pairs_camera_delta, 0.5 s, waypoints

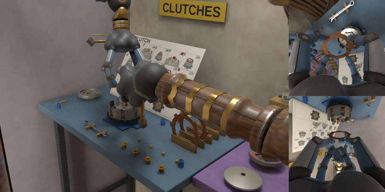R -35 -35 908, -19 -1 98, -72 -68 -14, 23, tips 0 -21 179, 22 0 179, 0 21 179, -22 0 179. L -69 -52 1004, 7 100 3, -83 4 55, 97, tips 0 58 178, 59 0 179, 0 -59 179, -61 0 179. Base. Camera 1307, 1 -93 -36

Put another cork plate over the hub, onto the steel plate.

R: position x=+119 y=+8 z=+29 rotation rx=-26.1 ry=+14.2 rz=+13.8 grip=-1 index index_x=+0 index_y=+0 index_z=+0 middle middle_x=+0 middle_y=+0 middle_z=+0 ring ring_x=-1 ring_y=+0 ring_z=-1 | L: position x=-5 y=+35 z=+34 rotation rx=+17.8 ry=+10.7 rz=+6.8 grip=-15 thumb thumb_x=+0 thumb_y=-20 thumb_z=-6 index index_x=-31 index_y=+0 index_z=-10 middle middle_x=+0 middle_y=+31 middle_z=-10 ring ring_x=+33 ring_y=+0 ring_z=-10 | base forward=+0 left=+0 turn_left=+0.0
